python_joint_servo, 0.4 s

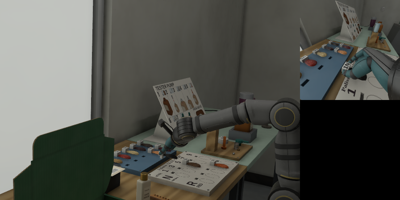R joints -3 0 2 113 -60 48 143, 521 -78 59, 65 0 -76, 0 -100 0, 12, tips 13 22 104, 13 56 105, 6 37 54. Torso joints 319. Base. Camera -80 1161 521, 47 -86 -19, -87 -48 5
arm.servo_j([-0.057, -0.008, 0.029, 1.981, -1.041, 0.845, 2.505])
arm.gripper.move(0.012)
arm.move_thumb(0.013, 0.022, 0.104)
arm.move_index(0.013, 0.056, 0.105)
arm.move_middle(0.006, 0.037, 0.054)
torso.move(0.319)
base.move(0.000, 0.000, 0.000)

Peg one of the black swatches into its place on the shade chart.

arm.servo_j([-0.110, -0.201, 0.101, 2.238, -1.052, 0.908, 2.637])
arm.gripper.move(0.000)
arm.move_thumb(0.014, 0.032, 0.102)
arm.move_index(0.014, 0.046, 0.102)
arm.move_middle(0.006, 0.037, 0.053)
